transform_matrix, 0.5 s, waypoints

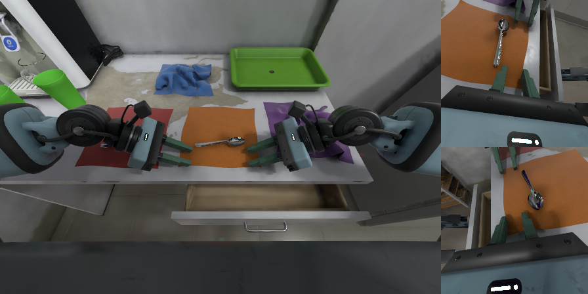R 432 -85 141, -1 81 -59, 100 0 -1, 30. L 435 88 140, 0 -80 -59, -100 -1 0, 30. Base. Head 0 57. Camera 234 0 495, 54 0 -84, 0 -100 0
right matrix: 0.008 1.000 -0.009 0.432 0.586 0.003 0.810 -0.085 0.810 -0.011 -0.586 0.141; gripper: 0.030
left matrix: 0.005 -1.000 0.005 0.435 -0.594 -0.007 -0.805 0.088 0.805 0.001 -0.594 0.140; gripper: 0.030
base: 0.000 0.000 0.000
head: -0.002 1.001

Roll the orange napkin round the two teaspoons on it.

right matrix: 0.008 1.000 -0.009 0.432 0.586 0.003 0.810 -0.085 0.810 -0.012 -0.586 0.135
left matrix: 0.005 -1.000 0.005 0.435 -0.594 -0.007 -0.805 0.088 0.805 0.002 -0.594 0.136
head: -0.004 0.999
